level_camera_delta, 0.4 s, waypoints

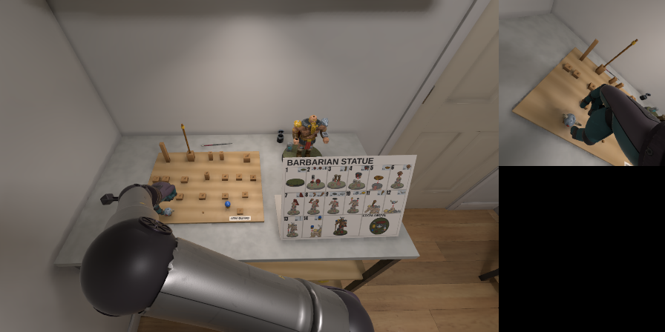R -304 685 424, 1 100 0, -2 0 100, 27, tips 15 18 124, 15 76 125, 7 44 74, -10 40 66, -22 39 60. Base. Camera 759, 0 75 66, 100 0 0

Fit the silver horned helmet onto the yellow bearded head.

R501542500500500501501t500500500i500500500m500500499l500500500
